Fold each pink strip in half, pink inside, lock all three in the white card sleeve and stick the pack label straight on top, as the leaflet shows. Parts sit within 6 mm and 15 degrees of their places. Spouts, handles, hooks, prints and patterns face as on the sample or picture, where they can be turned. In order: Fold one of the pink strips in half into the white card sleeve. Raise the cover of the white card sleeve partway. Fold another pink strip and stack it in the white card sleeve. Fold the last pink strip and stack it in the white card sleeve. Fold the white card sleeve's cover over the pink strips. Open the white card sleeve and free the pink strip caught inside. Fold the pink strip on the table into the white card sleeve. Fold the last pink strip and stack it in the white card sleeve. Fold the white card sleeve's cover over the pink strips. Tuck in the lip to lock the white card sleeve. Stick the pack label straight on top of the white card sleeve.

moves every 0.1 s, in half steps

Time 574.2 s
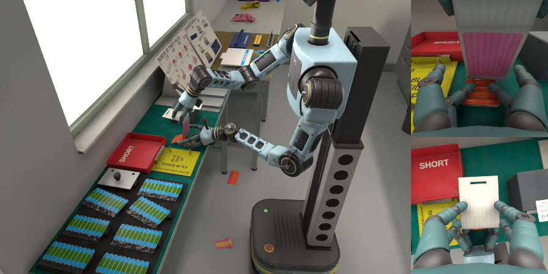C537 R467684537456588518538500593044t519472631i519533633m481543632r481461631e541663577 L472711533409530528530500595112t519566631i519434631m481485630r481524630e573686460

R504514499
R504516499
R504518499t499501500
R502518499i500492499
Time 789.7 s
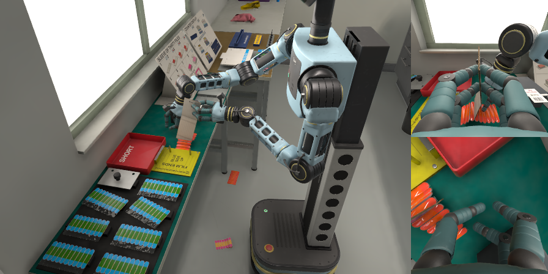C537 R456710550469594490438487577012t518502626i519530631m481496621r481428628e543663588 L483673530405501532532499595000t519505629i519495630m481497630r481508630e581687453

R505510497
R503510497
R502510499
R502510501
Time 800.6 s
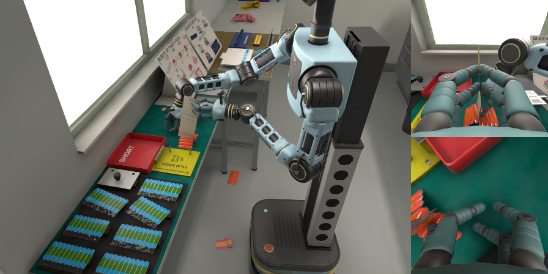C537 R456714551471595487438492578012t518502626i519530631m481496621r481416621e542663587 L483670530405502532532500595000t519506630i519495630m481497630r481508630e580687453

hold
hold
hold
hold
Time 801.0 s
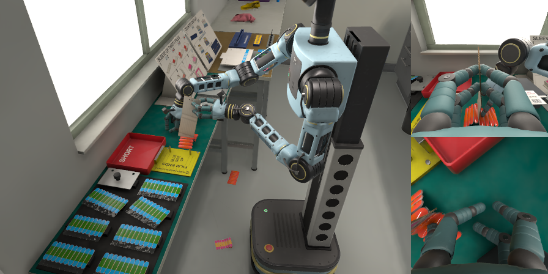C537 R456714551471595487438492578012t518502626i519530631m481496621r481416621e542663587 L483670530405502532532500595000t519506630i519495630m481497630r481508630e580687453

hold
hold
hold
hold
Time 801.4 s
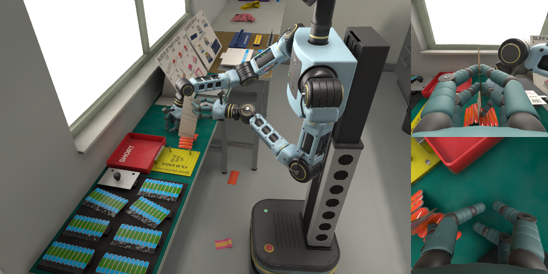C537 R456714551471595487438492578012t518502626i519530631m481496621r481416621e542663587 L483670530405502532532500595000t519506630i519495630m481497630r481508630e580687453

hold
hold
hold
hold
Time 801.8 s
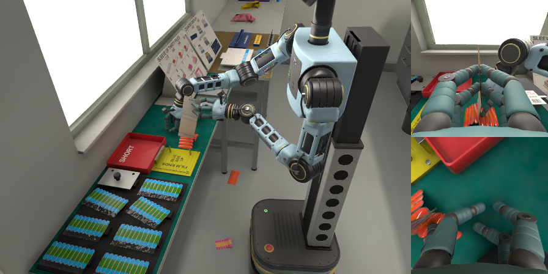C537 R456714551471595487438492578012t518502626i519530631m481496621r481416621e542663587 L483670530405502532532500595000t519506630i519495630m481497630r481508630e580687453

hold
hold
L499496498
L498494499500500500500
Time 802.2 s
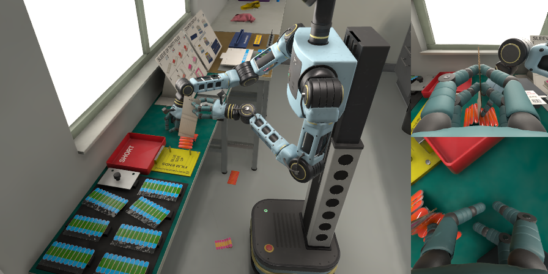C537 R456714551471595487438492578012t518502626i519530631m481496621r481416621e542663587 L483670530405502532532500595000t519506630i519495630m481497630r481508630e580687453

L496494499
L496494501501500498500
L496494501501500498500
R502516499 L496494501499500498500e484498499
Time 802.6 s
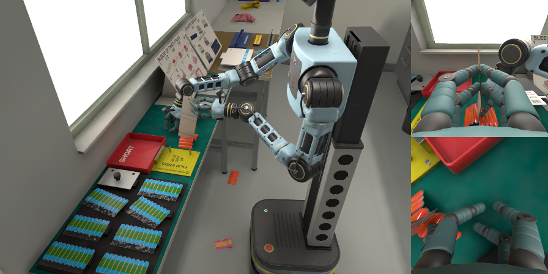C537 R456714551471595487438492578012t518502626i519530631m481496621r481416621e542663587 L482670530405504532532499595000t519506630i519495630m481497630r481508630e579687454

L496494501
R501518498 L496494501498500499500
L496494499501500498500
L496492499501500498500
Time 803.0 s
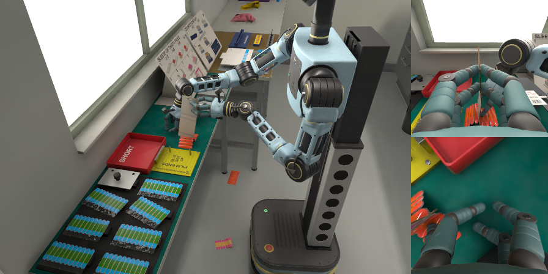C537 R456714551472595486437492578012t518502626i519530631m481496621r481416621e542663587 L482669531405506532532500595000t519506630i519495630m481497630r481508630e577686453

L496492499501500498500
L496492501
R502518499 L496494501501500498500
L496494501
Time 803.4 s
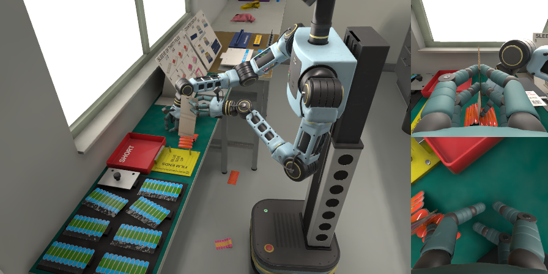C537 R456714551472595486437493578012t518502626i519530631m481496621r481415621e542663587 L481669531405508532532499595000t519506630i519495630m481497630r481508630e576686454

L496494499499500498500
L496492499
L496492501
L496494501501500498500
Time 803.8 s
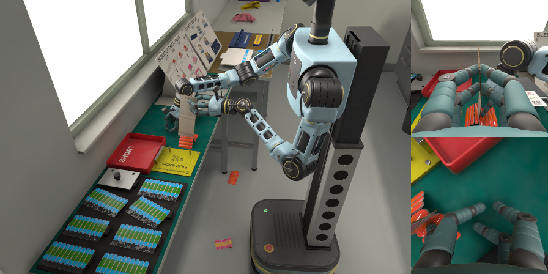C537 R456714551472595486437493578012t518502626i519530631m481496621r481415621e542663587 L480669531406510532532500595000t519506630i519495630m481497630r481508630e575686455

R502518499 L496494499501500498500
L496494499501500498500
hold
hold
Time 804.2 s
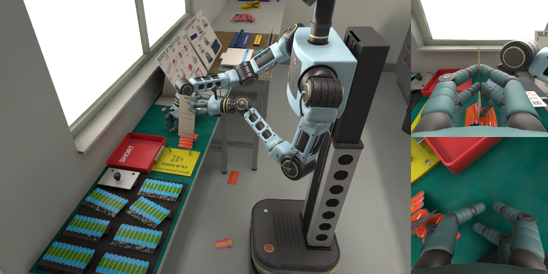C537 R456715551472595486437493578012t518502626i519530631m481496621r481415621e542663587 L479668532406512531532500595000t519506630i519495630m481497630r481508630e574686455

hold
R502518499
hold
L501496498
hold
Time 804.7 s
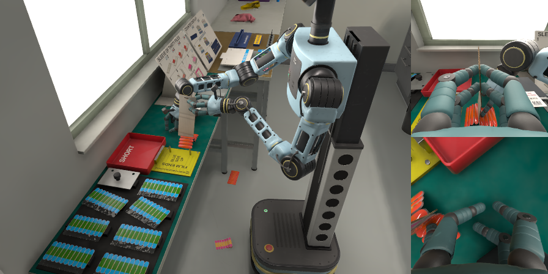C537 R456715551472595486437493578012t518502626i519530631m481496621r481415621e542663587 L479668532406512531532499595000t519506630i519495630m481497630r481508630e574686455

hold
hold
hold
hold
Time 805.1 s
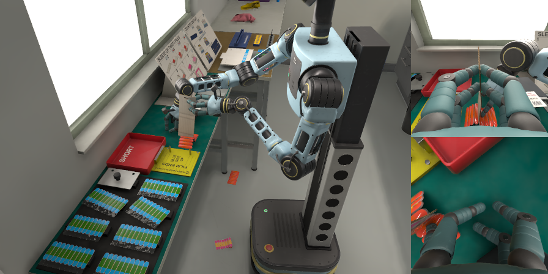C537 R456715551472595486437493578012t518502626i519530631m481496621r481415621e542663587 L479668532406512531532499595000t519506630i519495630m481497630r481508630e573686455

hold
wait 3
Lt499474481i501539464m501535470
hold
hold
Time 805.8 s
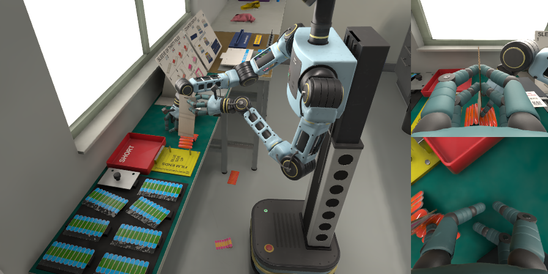C537 R456715551472595486437493578012t518502626i519530631m481496621r481415620e542663587 L479668532406512531532499595000t518506629i519495629m481497630r481508630e573686455

hold
hold
hold
hold
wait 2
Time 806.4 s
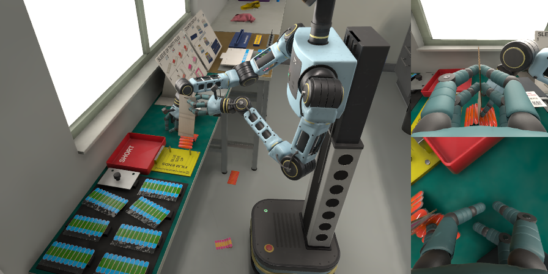C537 R456715551472595486437493578012t518502626i519530631m481496621r481415620e542663587 L479668532406512531532499595000t518506629i519495629m481497630r481508630e573686455

hold
hold
hold
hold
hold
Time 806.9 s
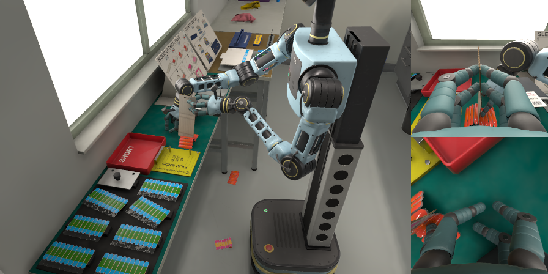C537 R456715551472595486437493578012t518502626i519530631m481496621r481415620e542663587 L479668532406512531532499595000t518506629i519495629m481497630r481508630e573686455

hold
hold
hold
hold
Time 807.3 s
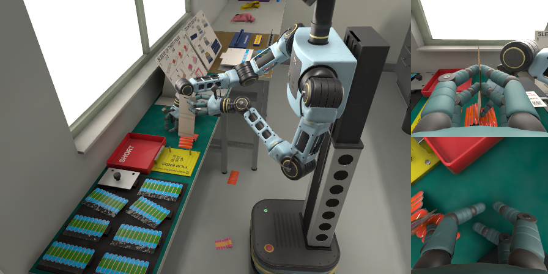C537 R456715551472595486437493578012t518502626i519530631m481496621r481415620e542663587 L479668532406512531532499595000t518506629i519495629m481497630r481508630e573686455

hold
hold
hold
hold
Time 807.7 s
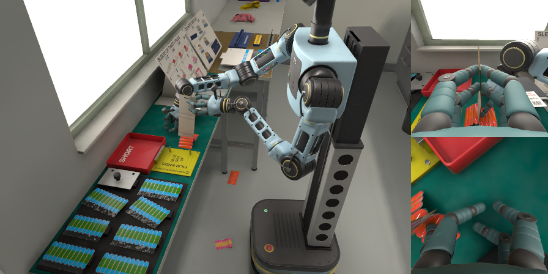C537 R456715551472595486437493578012t518502626i519530631m481496621r481415620e542663587 L479668532406512531532499595000t518506629i519495629m481497630r481508630e573686455

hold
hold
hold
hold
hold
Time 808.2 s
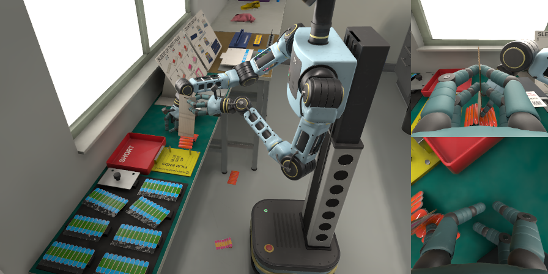C537 R456715551472595486437493578012t518502626i519530631m481496621r481415620e542663587 L479668532406512531532499595000t518506629i519495629m481497630r481508630e573686455

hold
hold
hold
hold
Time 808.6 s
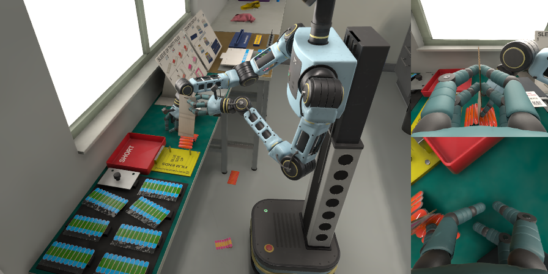C537 R456715551472595486437493578012t518502626i519530631m481496621r481415620e542663587 L479668532406512531532499595000t518506629i519495629m481497630r481508630e573686455

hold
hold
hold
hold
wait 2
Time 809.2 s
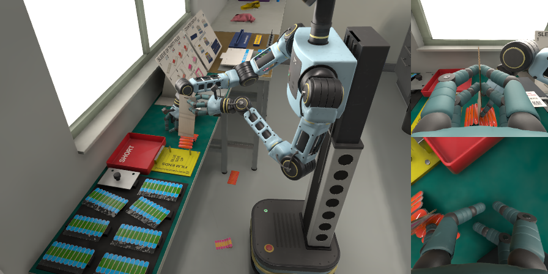C537 R456715551472595486438493578012t518502626i519530631m481496621r481415620e542663587 L479668532406512531532499595000t518506629i519495629m481497630r481508630e573686455

L498496499500500500500
L498494499
L496494501498500499500
L496494501498500499500
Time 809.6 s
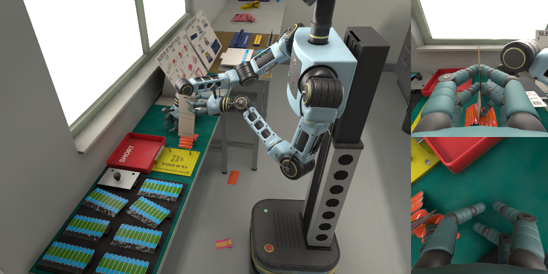C537 R456715551472595486438493578012t518502626i519530631m481496621r481415620e542663587 L479668532406514531532500595000t518506629i519495629m481497630r481508630e573686456

L496494501
L496494501501500498500
L496492501501500498500
L494492500501500498500
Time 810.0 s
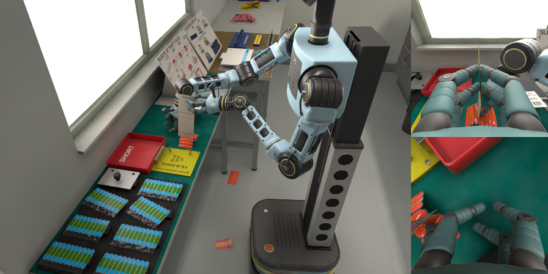C537 R456715551472595486437493578012t518502626i519530631m481496621r481414620e542663587 L478668532406516531532500595000t518506629i519495629m481497630r481508630e572686457

L494494500501500498500
L496492499t500474482
L496492499501500498500
L496492501
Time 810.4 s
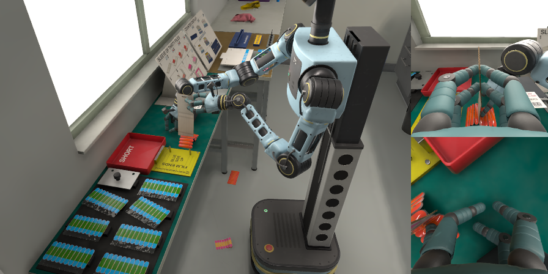C537 R456715551472595486437493578012t518502626i519530631m481496621r481414620e542663587 L477667532407518531532500595000t518506629i519495629m481497630r481508630e570686458

L496494501499500498500
L494494500
L494494500499500498500
hold
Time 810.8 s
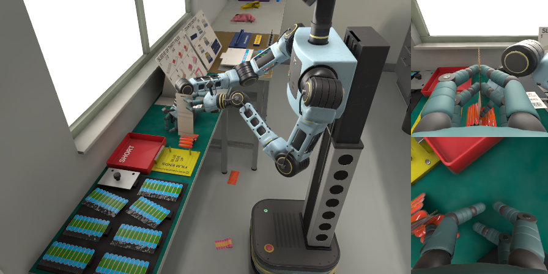C537 R456715551472595486437493578012t518502626i519530631m481496621r481414620e542663587 L476667533407520531532500595000t519506629i519495629m481497630r481508630e569685459

hold
hold
hold
L501496498
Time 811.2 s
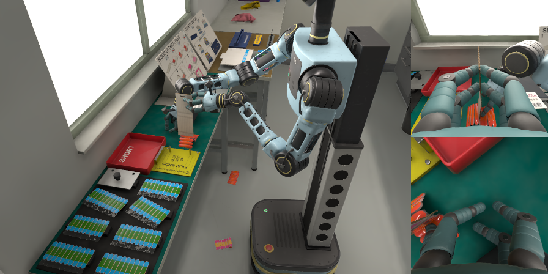C537 R456715551472595486437493578012t518502626i519530631m481496621r481414620e542663587 L476667533407521531532500595000t519506629i519495629m481497630r481508630e568685459

hold
L499498498
hold
hold
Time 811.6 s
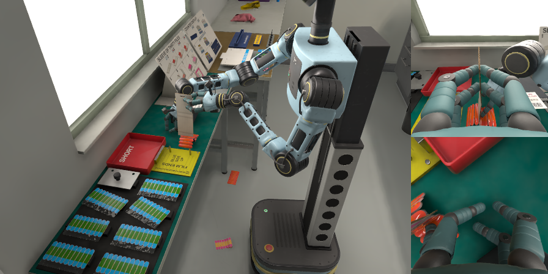C537 R456715551472595486437493578012t518502626i519530631m481496621r481414620e542663587 L476667533407521531532500595000t519506629i519495629m481497630r481508630e568685459

hold
hold
hold
hold
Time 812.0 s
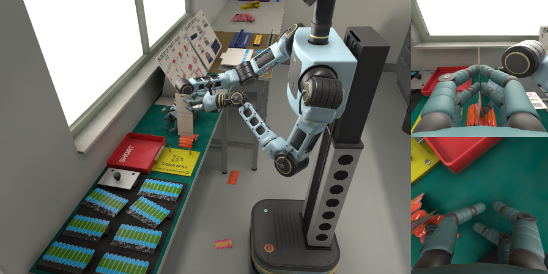C537 R456715551472595486437493578012t518502626i519530631m481496621r481414620e542663587 L476667533407521531532500595000t519506629i519495629m481497630r481508630e568685459

hold
hold
hold
hold
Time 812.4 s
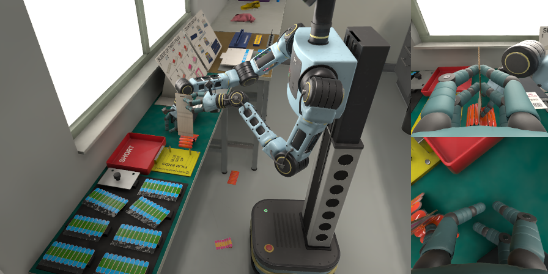C537 R456715551472595486437493578012t518502626i519530631m481496621r481414620e542663587 L476667533407521531532500595000t519506629i519495629m481497630r481508630e568685459

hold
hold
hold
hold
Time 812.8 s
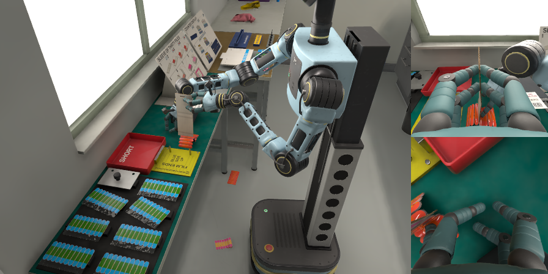C537 R456715551472595486437493578012t518502626i519530631m481496621r481414620e542663587 L476667533407521531532500595000t519506629i519495629m481497630r481508630e568685459

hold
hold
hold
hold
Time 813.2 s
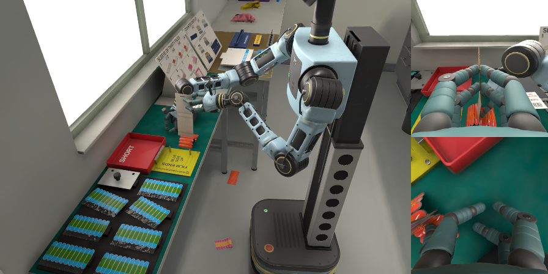C537 R456715551472595486437493578012t518502626i519530631m481496621r481414620e542663587 L476667533407521531532500595000t519506629i519495629m481497630r481508630e568685459

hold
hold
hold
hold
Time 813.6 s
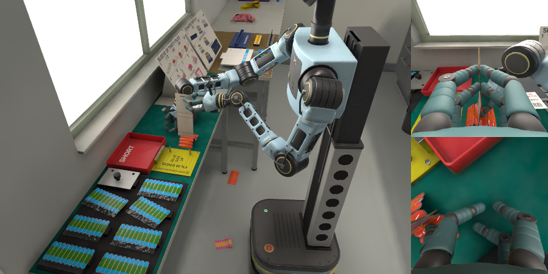C537 R456715551472595486437493578012t518502626i519530631m481496621r481414620e542663587 L476667533407521531532500595000t519506629i519495629m481497630r481508630e568685459

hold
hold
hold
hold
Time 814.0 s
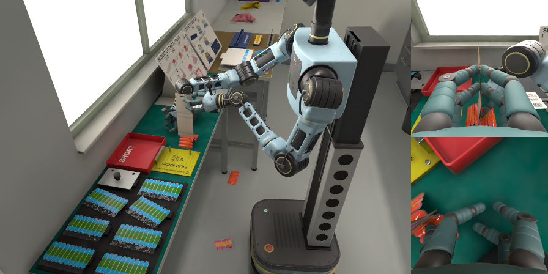C537 R456715551472595486437493578012t518502626i519530631m481496621r481414620e542663587 L476667533407521531532500595000t519506629i519495629m481497630r481508630e568685459

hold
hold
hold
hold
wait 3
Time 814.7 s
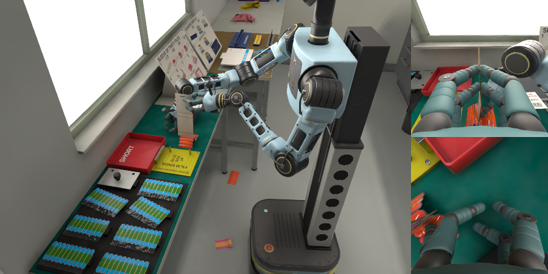C537 R456715551472595486438493578012t518502626i519530631m481496621r481414619e542663587 L476667533407521531532500595000t519506629i519495629m481497630r481508630e568685459

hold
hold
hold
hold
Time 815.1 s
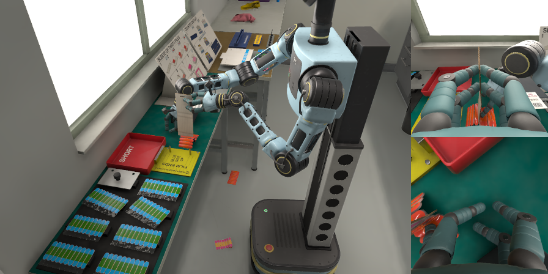C537 R456715551472595486438493578012t518502626i519530631m481496621r481414619e542663587 L476667533407521531532500595000t519506629i519495629m481497630r481508630e568685459

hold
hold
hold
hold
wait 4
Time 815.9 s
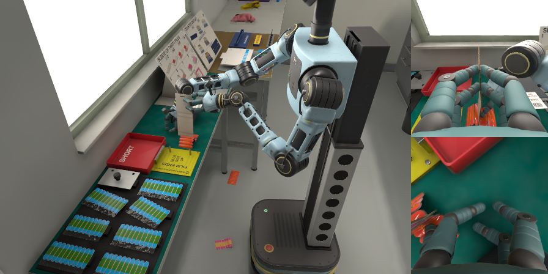C537 R456715551472595486438493578012t518502626i519530631m481496621r481413619e542663587 L476667533407521531532500595000t519506629i519495629m481497630r481508630e568685459

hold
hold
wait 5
L498496499
L498496501500500500500
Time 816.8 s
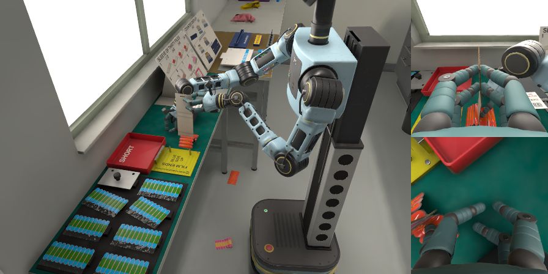C537 R456715551472595486438493578012t518502626i519530631m481496621r481413619e542663587 L476667533407521531532500595000t519506629i519495629m481497630r481508630e568685459

L496494501
L496494501501500498500
L496494501
L496494501500500500500t501474483i499539464m499535471r499461467
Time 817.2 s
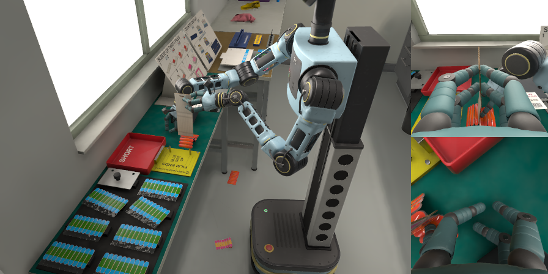C537 R456715551472595486438493578012t518502626i519530631m481496621r481413619e542663587 L475666533408523531532500595000t519506629i519495629m481497630r481508630e567685460

L496496501500500500500i499539464m499535471r499461467
L496496499498500499500i499539464m499535471r499461467
L496496501501500498500i499539464m499535471r499461467
L496494501501500498500i499539464m499535471r499461467
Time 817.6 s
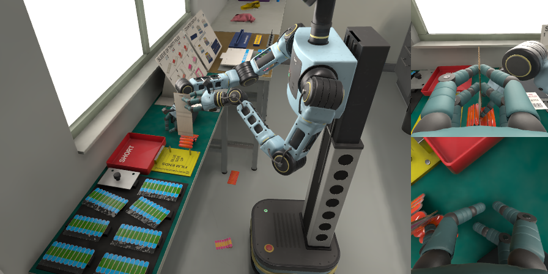C537 R456715551472595486438493578012t518502626i519530631m481496621r481413619e542663587 L474666533408524531532500595000t519506629i519495629m481497630r481508630e566685460

L496494501i499539464m499535471r499461467
L496496501500500500500i499539464m499535470r499461466
L494496500498500499500
hold
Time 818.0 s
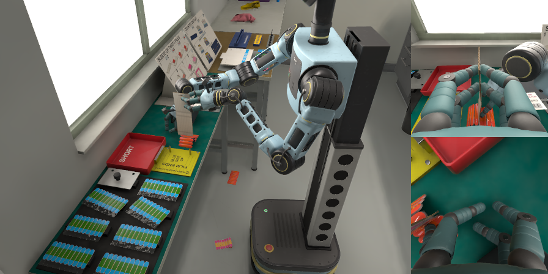C537 R456715551472595486438493578012t518502626i519530631m481496621r481413619e542663587 L474666534408526531532500595000t519506629i519495629m481497630r481508630e565684461

L494494500501500498500
L496494501501500498500
Le487498500
hold
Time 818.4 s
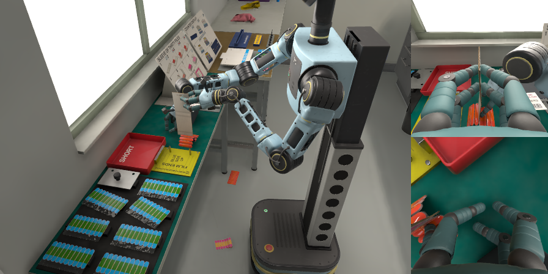C537 R456715551472595486438493578012t518502626i519530631m481496621r481413619e542663587 L473666534409527531532500595000t519506629i519495629m481497630r481508630e564684462

hold
hold
R502518501
hold
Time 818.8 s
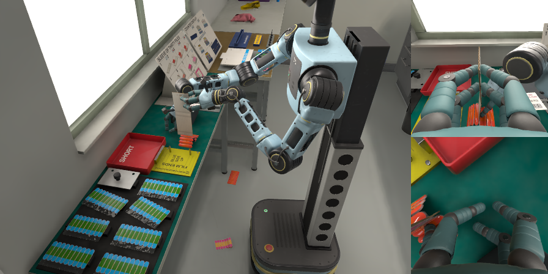C537 R456715551472595486438493578012t518502626i519530631m481496621r481413619e542663587 L473666534409527531532500595000t519506629i519495629m481497630r481508630e563684461

hold
hold
hold
hold
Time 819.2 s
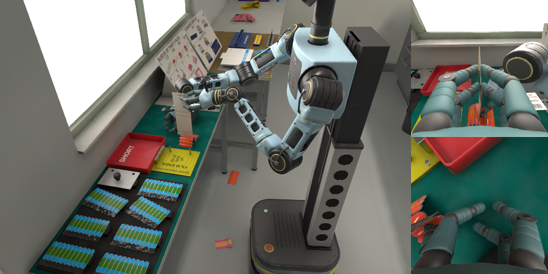C537 R456715551472595486438493578012t518502626i519530631m481496621r481413619e542663587 L473666534409527531532500595000t519506629i519495629m481497630r481508630e563684461

hold
hold
hold
hold
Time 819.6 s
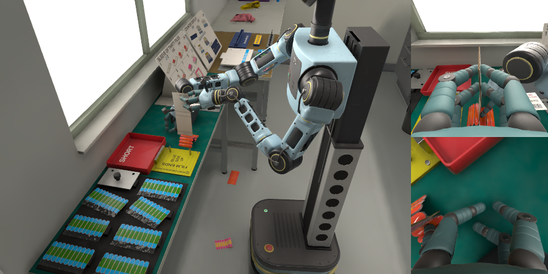C537 R456715551472595486438493578012t518502626i519530631m481496621r481412619e542663587 L473665534409527531532500595000t519506629i519495629m481497630r481508630e563684461

hold
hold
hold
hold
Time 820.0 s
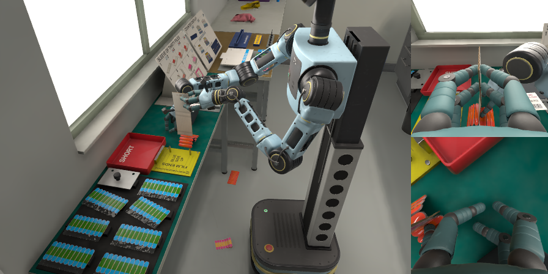C537 R456715551472595486438493578012t518502626i519530631m481496621r481412619e542663587 L473665534409527531532500595000t519506629i519495629m481497630r481508630e563684461

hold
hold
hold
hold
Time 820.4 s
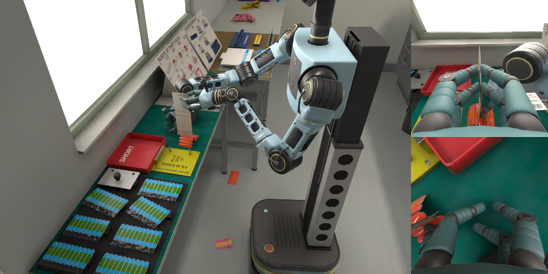C537 R456715551472595486438493578012t518502626i519530631m481496621r481412618e542663587 L473665534409527531532500595000t519506629i519495629m481497630r481508630e563684461

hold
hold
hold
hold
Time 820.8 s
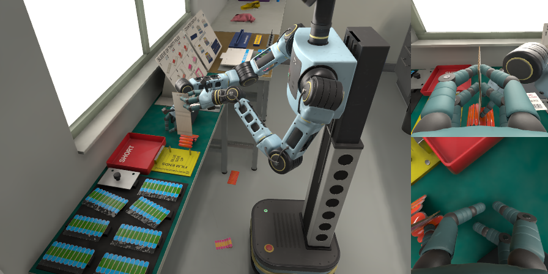C537 R456715551472595486438493578012t518502626i519530631m481496621r481412618e542663587 L473665534409527531532500595000t519506629i519495629m481497630r481508630e564684461

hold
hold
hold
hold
